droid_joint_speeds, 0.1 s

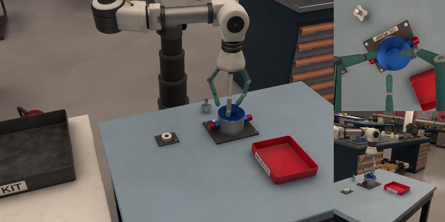R joints 77 25 -84 96 78 -91 38, 592 -39 99, 0 2 -100, 86 52 1, 62, tips 0 -37 199, 36 13 198, -32 18 200. Torso joints 443. Camera 1407 -541 730, -78 28 -56, 36 93 -4

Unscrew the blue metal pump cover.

[-0.04, -0.06, 0.03, -0.04, -0.07, -0.08, 1.92, 0.65, 0.000, 0.000, 0.000, 0.000, 0.000, 0.000, 0.000, 0.000, 0.000, -0.005]
